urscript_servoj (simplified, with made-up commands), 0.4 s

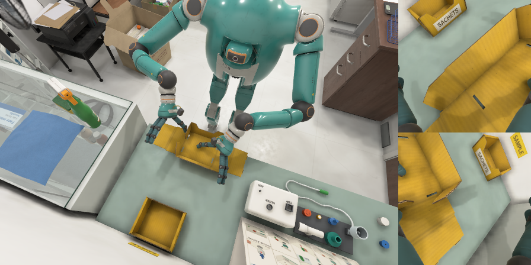R joints 50 54 -32 118 36 -68 80, 577 -174 944, 73 23 -64, 67 -43 60, 126, tips 0 -102 126, 12 100 130, -12 100 130. L joints 57 29 -41 96 -155 60 -82, 619 6 888, 69 -39 -61, -66 -67 -33, 126, tips 0 103 125, 12 -101 130, -12 -101 130. Torso joints 461. Base. Camera 847 41 1651, -42 -13 -90, -31 95 1
right: servoj([0.8704, 0.9449, -0.5623, 2.0535, 0.6257, -1.1954, 1.3948])
right: rq_move(0)
right: set_thumb([0.000, -0.102, 0.126])
right: set_index([0.012, 0.100, 0.130])
right: set_middle([-0.012, 0.100, 0.130])
left: servoj([0.9992, 0.5059, -0.7149, 1.6814, -2.7069, 1.0518, -1.4363])
left: rq_move(0)
left: set_thumb([0.000, 0.103, 0.125])
left: set_index([0.012, -0.101, 0.130])
left: set_middle([-0.012, -0.101, 0.130])
set_torso([0.461])
set_base([0.000, 0.000, 0.0000])

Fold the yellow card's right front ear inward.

right: servoj([0.9284, 0.8422, -0.6340, 2.0669, 0.5292, -1.2833, 1.4724])
right: set_thumb([0.000, -0.103, 0.125])
right: set_index([0.012, 0.102, 0.128])
right: set_middle([-0.012, 0.102, 0.128])
left: servoj([0.9909, 0.4923, -0.7417, 1.6733, -2.7896, 1.0530, -1.4278])
left: set_thumb([0.000, 0.099, 0.127])
left: set_index([0.012, -0.102, 0.128])
left: set_middle([-0.012, -0.102, 0.128])
